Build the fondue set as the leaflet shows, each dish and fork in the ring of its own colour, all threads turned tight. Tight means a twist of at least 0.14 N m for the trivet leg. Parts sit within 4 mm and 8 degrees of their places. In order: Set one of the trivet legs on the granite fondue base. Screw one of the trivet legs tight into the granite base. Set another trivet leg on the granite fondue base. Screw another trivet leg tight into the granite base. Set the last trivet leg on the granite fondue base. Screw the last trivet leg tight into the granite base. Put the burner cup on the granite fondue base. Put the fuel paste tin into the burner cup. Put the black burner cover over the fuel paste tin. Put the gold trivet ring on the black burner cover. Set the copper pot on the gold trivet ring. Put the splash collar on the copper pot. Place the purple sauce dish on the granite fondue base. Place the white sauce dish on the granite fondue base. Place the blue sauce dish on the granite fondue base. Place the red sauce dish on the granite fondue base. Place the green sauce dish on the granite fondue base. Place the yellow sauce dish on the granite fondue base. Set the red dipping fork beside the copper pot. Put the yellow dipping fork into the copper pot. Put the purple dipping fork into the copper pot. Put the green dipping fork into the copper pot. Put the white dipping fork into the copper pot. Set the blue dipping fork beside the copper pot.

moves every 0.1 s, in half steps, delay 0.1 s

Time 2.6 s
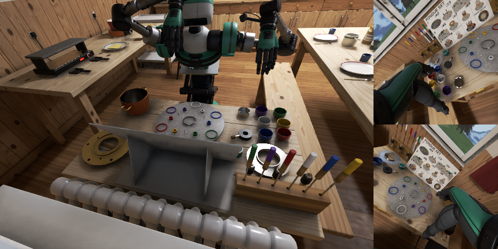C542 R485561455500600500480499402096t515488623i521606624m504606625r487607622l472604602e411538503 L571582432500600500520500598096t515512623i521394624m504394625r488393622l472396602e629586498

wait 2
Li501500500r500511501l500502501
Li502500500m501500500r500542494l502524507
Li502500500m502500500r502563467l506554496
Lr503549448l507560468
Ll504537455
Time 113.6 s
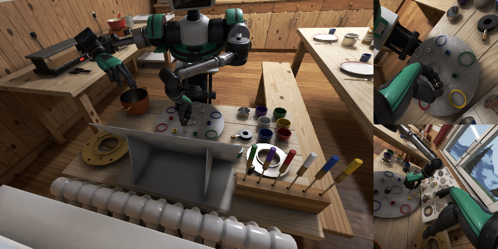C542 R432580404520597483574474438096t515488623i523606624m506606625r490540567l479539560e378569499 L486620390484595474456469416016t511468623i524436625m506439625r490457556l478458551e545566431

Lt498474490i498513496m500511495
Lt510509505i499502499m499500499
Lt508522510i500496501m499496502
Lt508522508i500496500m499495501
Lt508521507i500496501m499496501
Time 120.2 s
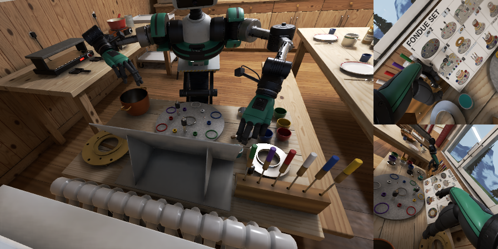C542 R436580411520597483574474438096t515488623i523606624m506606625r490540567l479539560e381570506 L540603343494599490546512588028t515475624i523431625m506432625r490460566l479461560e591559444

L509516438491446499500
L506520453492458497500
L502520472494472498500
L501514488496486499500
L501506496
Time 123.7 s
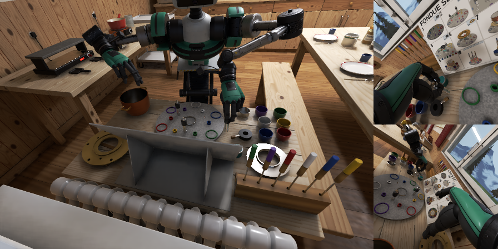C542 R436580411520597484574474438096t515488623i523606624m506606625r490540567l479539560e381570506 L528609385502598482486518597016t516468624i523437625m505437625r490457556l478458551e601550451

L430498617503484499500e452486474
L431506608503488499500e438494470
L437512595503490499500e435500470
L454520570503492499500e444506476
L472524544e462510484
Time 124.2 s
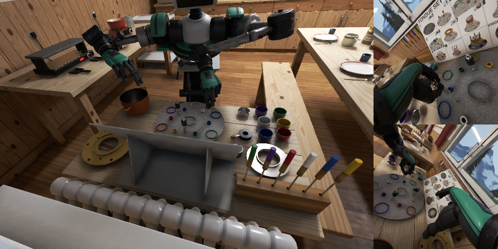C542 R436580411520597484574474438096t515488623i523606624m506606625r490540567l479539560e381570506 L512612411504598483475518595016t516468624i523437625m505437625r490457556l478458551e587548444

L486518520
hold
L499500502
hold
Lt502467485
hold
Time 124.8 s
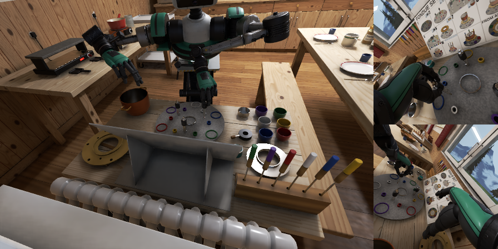C542 R436580411520597484574474438096t515488623i523606624m506606625r490540567l479539560e381569506 L511614413505599484475517595016t515468624i523437625m505437625r490457556l478458551e585549443

hold
L499504502
L498510503t503468486m500516493
L498514503
L499512502
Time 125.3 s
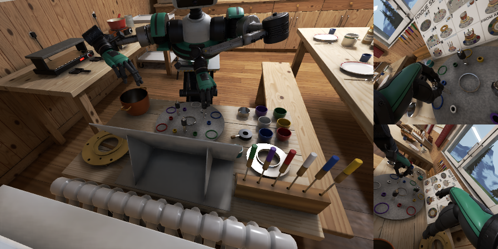C542 R436580411520597484574474438096t515488623i523606624m506606625r490540567l479539560e381569506 L510616413505599484475517595016t515468624i523437625m506437625r490457556l478458551e584551443

L501512503
L501510503500504500500t502469486i498518493m500515493
L502506501500524500500
L502502504500550500500e555490523
L503502502500574500500t503470487i496517493
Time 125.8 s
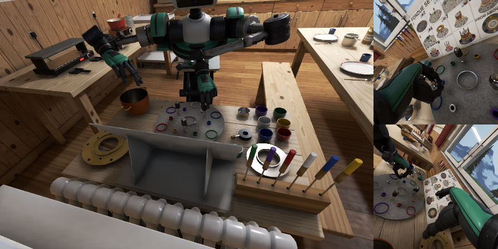C542 R436580411520597483574474438096t515488623i523606624m506606625r490540567l479539560e381569506 L510618413502599483491517598016t514468624i525438625m506436625r490457556l478458551e589551445

L506502502502588501500t504470487
L506502502502596501500e600502563
L506504502500596500500
L506502502499584502500t505469486i497518493
L504502501501566503500e530484530
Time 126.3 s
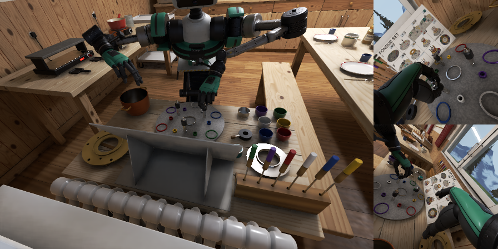C542 R436580411520596483574474438096t515488623i523606624m506606625r490540567l479539560e381569506 L511618413492599486559516579016t514468624i524437625m506436625r490457556l478458551e608550456

L503502499501540503500i497519492m499517492
L502502501t505468485
Lt505467485m500517492
Li497520492
Lt504475490i498515495m500513495
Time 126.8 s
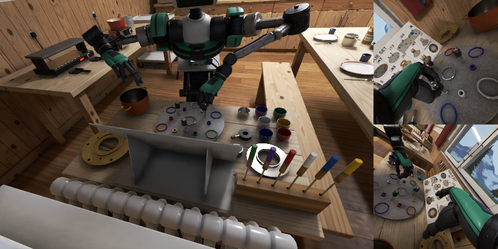C542 R436580411520597483574474438096t515488623i523606624m506606625r490540567l479539560e381569506 L511618413488599489576517563016t514468623i524438625m506436625r490457556l478458551e612548460

Lt501491498i499505499m499505499
Lt500501500i499499500m499500500
Lt500501500i499499500m500499500
Lt500502499i499498499m500498499
Lt500502500i500498500
Lt500506500i500496500m500496500r500501501l500501501
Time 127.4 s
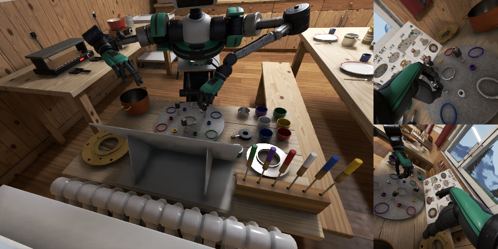C542 R436580411520597484574474438096t515488623i523606624m506606625r490540567l479539560e381569506 L511618413487599489576517563021t514470623i524434625m504434625r490457556l478458551e612548460

Lt501505501i500496500m501495501r500501502
L500498500500496500500i500498500r500502506l501502505
L497500498506476495500m501500500r500501504l501501503
L495500497511454491500m501502500r500501507l501501506e468494473
L493500495515432489500r500501505
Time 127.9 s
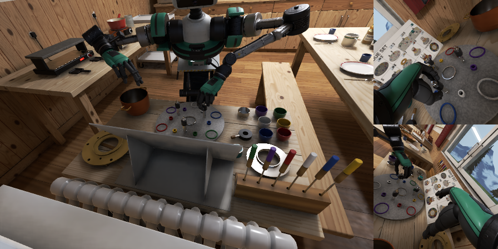C542 R436580411520597483574474438096t515488623i523606624m506606625r490540567l479539560e381570506 L511619413491599491568513572031t515475624i524431625m505429625r490459561l479460555e609548457

L496500495517416490500r500501503l500501504e434484455
L498500496517408492500r500500501
L499500497519408494500r500500501e417482458
L499502497519408496500
L499500497520408499500
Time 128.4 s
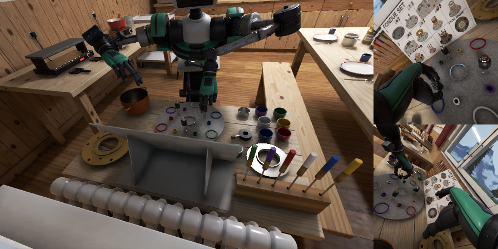C542 R436580411520597483574474438096t515488623i523606624m506606625r490540567l479539560e381570506 L511619413499600504501496600030t515476624i524431625m506431625r490460566l478461560e591544447

L501502498519408504500e439506475
L503502499517408507500
L503500499516408509500
L504500501516410511500e475512490
L504502501513422513500
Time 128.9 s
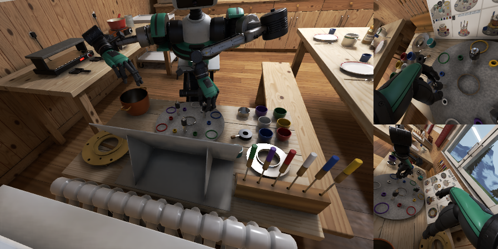C542 R436580411520597483574474438096t515488623i523606624m506606625r490540567l479539560e381570506 L511619413484598514429479567030t515476624i524431625m506431625r490460566l478461560e580548442

L504502501510438514500t500497500i500503500m500503500
L504502501506464509500t500495500i500505500m500505500
L503498499502486504500i500505500m500505500
Lt500497499i499502499m500502499
Lt502484495i499506498m500506497r500500498l501499498
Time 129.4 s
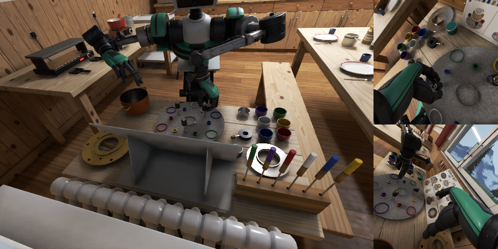C542 R436580411520597484574474438096t515488623i523606624m506606625r490540567l479539560e381570506 L511619413471595511411469535023t515473625i524435626m506435626r490460566l478461560e581550442

Lt503474491i498512496m500511495r500500497
L500500500500506500500t503471489i498514496m499513495r500500497l501500497
L499500497500530500500m499514494r500500497l500500497
L499500497502560501500r500500497
L498500496501588503500t503474490i498512496r500500497l500500498e529494510
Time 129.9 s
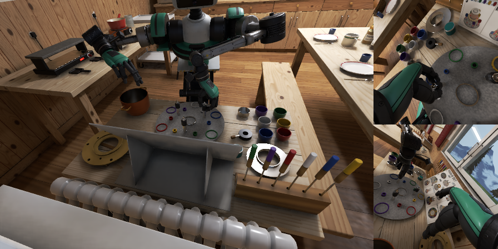C542 R436580411520597483574474438096t515488623i523606624m506606625r490540567l479539560e381570506 L511620413474595515417470547019t515470624i523437625m505436625r490460562l479461556e582550443

L497500498501606503500t502478492i499510496m500511495r500500497l501499498
L497500498499614502500t502480493i499509497m500510496l501499498
L494500498500616500500t501482495i499508498m500509497r500499497l500499498e537506513
L494500498500616500500t501483495l500500498
L494500501499616502500i499508498m500508497l500499498
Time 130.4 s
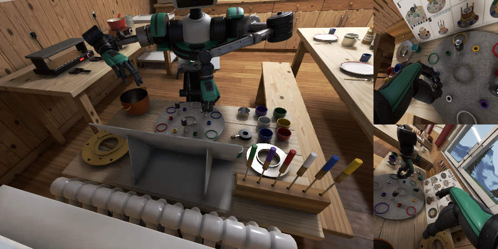C542 R436580411520597483574474438096t515488623i523606624m506606625r490540567l479539560e381569506 L511620413498595531491469595020t515471624i524436625m505436625r491459558l479459552e591550446

L493500503501614503500t501484495i499507498r499499499l500499499e529516510
L495500504502614501500t501485495i499506498m501506497
L495500504500616500500t501486496r499498499
L497500505499616502500e501518498
L497498505499616502500t501483495i499507498m500508497
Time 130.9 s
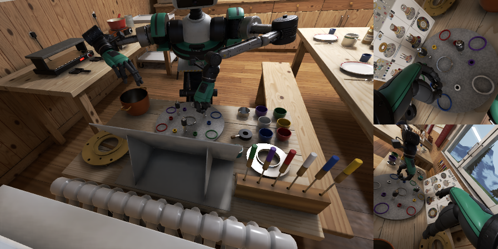C542 R436580411520597484574474438096t515488623i523606624m506606625r490540567l479539560e381570506 L510620413524595521570468564020t515471624i524436625m506436625r490458556l478458551e595554447

L497498508500616500500t501481494i499508498m500509497
L498498506500616500500
L500498507502616501500e471520485
L500498507500616500500t502482494
L501500506500616500500t501483495i498507498m499508496
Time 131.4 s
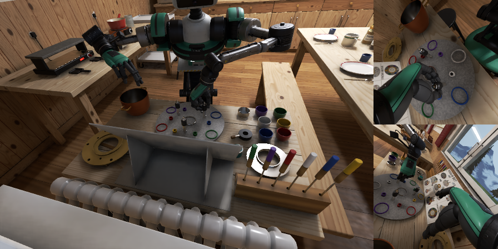C542 R436580411520597484574474438096t515488623i523606624m506606625r490540567l479539560e381570506 L510620413528595488588469463020t514471624i524437625m507436625r490457556l478458551e590561444

L503498507500616500500t501484495i499506498e460508484
L504498505500616500500t501485496m499507497
L505498503498616499500m500507497e460498487
L505498503498616499500t501484495
L506498502499618497500e468492493
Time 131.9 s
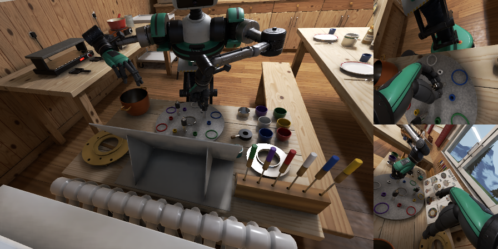C542 R436580411520597484574474438096t515488623i523606624m506606625r490540567l479539560e381570506 L510620413506595470523470408020t515471624i524437625m506436625r490457556l478458551e582562441

L506500499499614497500
L506498499498600499500t500483495
L503498499498580499500t500487497i499505499m500506498e491490499
L503498499498548499500t500496499i499502499m500502499
Lt500501500i500499500m500499500
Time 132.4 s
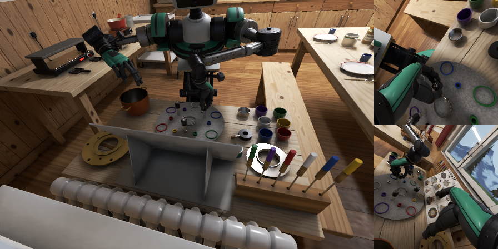C542 R436580411520597484574474438096t515488623i523606624m506606625r490540567l479539560e381570506 L511620413480595477441469425020t516471624i524436625m506436625r490457556l478458551e577561440

Lt500502500m500499500
L500500500498500499500t499502500i500499500m500498500
Lt499502500i500498500m500497500
Li500497500
hold
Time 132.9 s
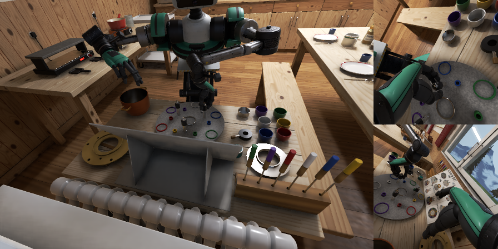C542 R436580411520597484574474438096t515488623i523606624m506606625r490540567l479539560e381569506 L510620414478595478435469431027t515474624i524432625m506432625r490457556l478458551e577560440

Lt500501500i500499500m500499500r500502502l500501502
Lm500499500r500502506l500501503
Li499499500m500499500r500500505l501503504
Lr500500503l501501505
Lr500500502
L500498500500496500500r500500502l500500503
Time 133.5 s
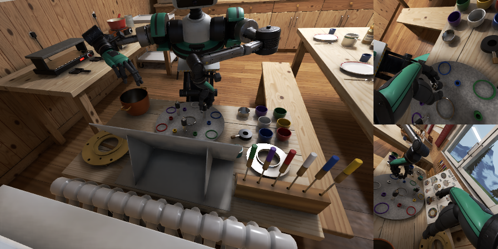C542 R436580411520597484574474438096t515488623i523606624m506606625r490540567l479539560e381569506 L511620413478595478435469431029t515475624i524431625m506431625r490459562l479461557e577560440

L499498502500470500500r500500502
L498500503500440500500r500500502
L498500503500412500500r500500502l500500501e509506501
L494500501500394500500
L493498500500386500500r500501501e523502506
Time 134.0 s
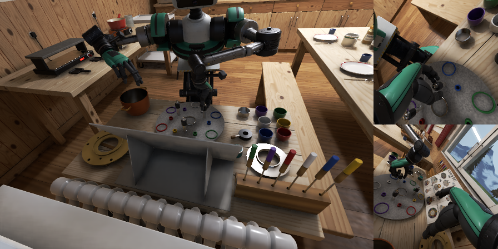C542 R436580411520597484574474438096t515488623i523606624m506606625r490540567l479539560e381569506 L510620414488595471465469412029t515475624i524431625m506431625r490459565l478461559e578562440

L494498501500386500500r500501501l501500500
L496498499500386500500e535496509
L496500499500386500500
L496498495499384502500
L496498495499384502500e540488516
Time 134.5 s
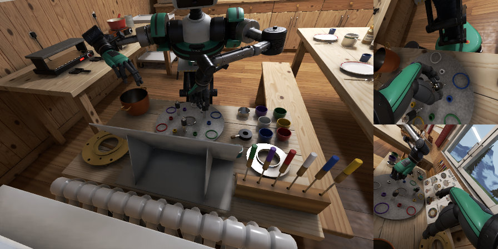C542 R436580411520597484574474438096t515488623i523606624m506606625r490540567l479539560e381570506 L510620413522595477564468430029t515475624i524431625m506431625r490460566l479461559e587562443

L499498494499386502500
L499500494499386502500e533478515
L501500496499386502500
L501500496500384500500e518472512
L503498495500384500500
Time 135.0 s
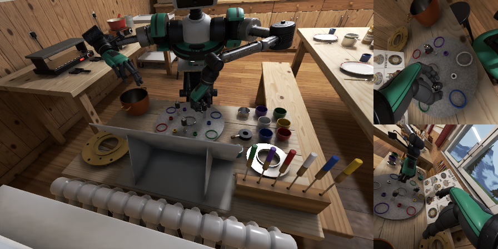C542 R436580411520597484574474438096t515488623i523606624m506606625r490540567l479539560e381570506 L510620413531595506593469520029t515475624i524431625m506431625r490460566l479461559e595556446

L503498495500384500500
L504500498500386500500e499478502
L504500498500386500500
L506498499500384500500e480478494
L506498499500384500500
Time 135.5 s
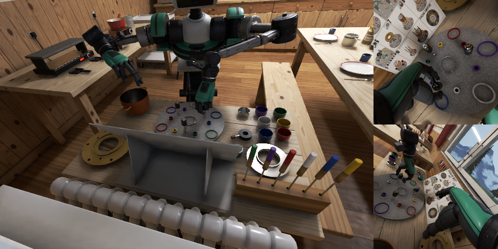C542 R436580411520597484574474438096t515488623i523606624m506606625r490540567l479539560e381570506 L511620413513595528540469586029t515475624i524431625m506431625r490460566l479461559e594552447

L506498502501384498500e465484488
L506498502501384498500
L505498503501384498500e457494485
L504502505501388498500
L502500504501400498500e465502488
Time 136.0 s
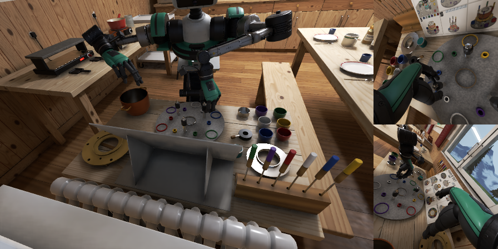C542 R436580411520597484574474438096t515488623i523606624m506606625r490540567l479539560e381570506 L511620413479595523439469573029t515475624i524431625m506431625r490460566l479461559e585549443

L501498506501420498500t500498500i500501500m500503500
L499498504501454498500t500495500i500504500m500505500
L501500503501482498500m500505500
Li500504500
Lt500494499i500501500m500503499
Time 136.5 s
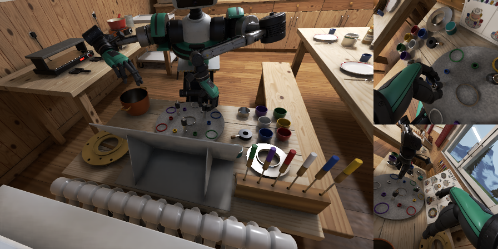C542 R436580411520597483574474438096t515488623i523606624m506606625r490540567l479539560e381570506 L511620413472595512412469536023t515472625i524434625m506435626r490460566l479461559e581550442

Lt501480494i499507498m500509496r500499498l500500498
L500500500500506500500t503469488i498513496m499514494r500500497
L499500497499530502500t503472489i498512496r500500497l501500497
L499500497499560502500t502474490r500500497e522494507
L498500496502588501500t502477492i499510497m500513495r500500497l501499498
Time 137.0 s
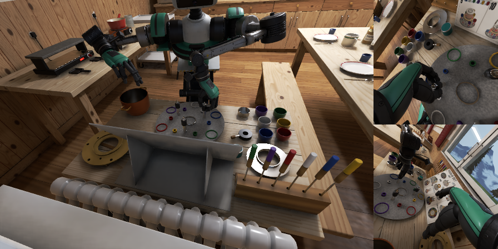C542 R436580411520597483574474438096t515488623i523606624m506606625r490540567l479539560e381570506 L511620413475595517422469554019t516470624i523436625m505436625r490460562l479461556e582549443

L498500496502604501500t501479493i499509498m500512496r500500497l500500498e535496512
L495500497499612502500t501481494i499508498m501510496r500500497l500500498
L494500498499616502500t501483494i499507498m501509496l500500498
L493500500499616502500t500485496i500505499m500507497r500499497l500499498e534506514
L493500500501616503500t500487496i500504499m500507497l500499498
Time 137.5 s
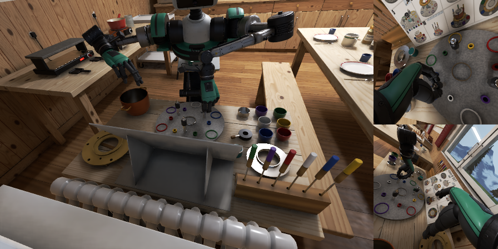C542 R436580411520597483574474438096t515488623i523606624m506606625r490540567l479539560e381570506 L511620413498595531492469595020t516471624i523436625m506436625r490460559l479460553e590550445

L493498503500614500500
L493500503500614500500t500488497r500499499l500499499
L494500505499614502500l500499499e511518502
L495498507501616503500t501486496r500499499e501516498
L495498507500616500500r499499499
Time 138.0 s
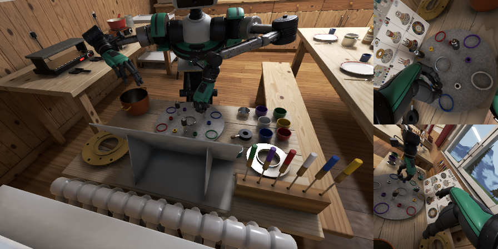C542 R436580411520597484574474438096t515488623i523606624m506606625r490540567l479539560e381570506 L510620413527595515582469548020t515471624i524436625m506436625r490458556l478459551e595554447

L497498508500616500500r499499499
L498498506500614500500
L500500507500616500500e471520485
L500498507500616500500
L502498508500616500500
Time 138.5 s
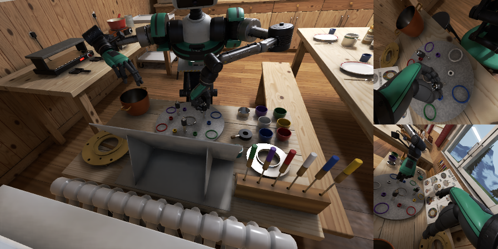C542 R436580411520597484574474438096t515488623i523606624m506606625r490540567l479539560e381570506 L510620413527595484583469455020t516471624i524436625m506436625r489458556l478458551e590560444

L503498507501616498500e463508487
L505498506501616498500
L505498506499616497500e462498488
L505500503498616499500e465496491
L506500502499616497500
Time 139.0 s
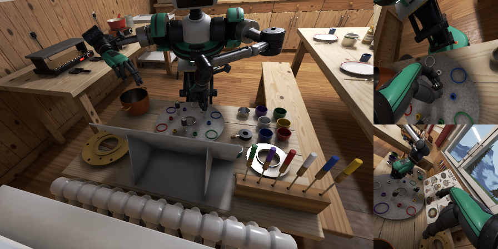C542 R436580411520597484574474438096t515488623i523606624m506606625r490540567l479539560e381570506 L510620413500595469504469405020t516471624i524436625m506436625r489458556l478458551e581562441

L507498500499612497500
L506498499499600497500e483492496
L506498499498580499500t499489497m500505498
L503498499498548499500t499497499i500501499m500502499
Lt500501500i500499500m500499500
